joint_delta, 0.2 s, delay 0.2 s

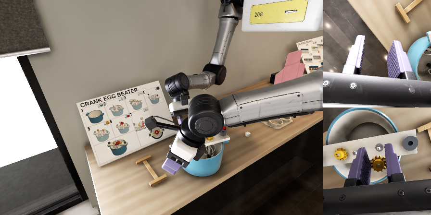R joints 17 -1 -20 89 31 -85 128, 504 -16 180, 14 52 -85, 97 -26 0, 25. L joints 59 26 -77 65 -109 47 -12, 662 130 209, 33 -37 -87, -75 -67 0, 38. Torso joints 564. Base. Camera 837 458 555, -40 -81 -44, -87 49 -11

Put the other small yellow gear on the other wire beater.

R498499497486497515488475 B500500500
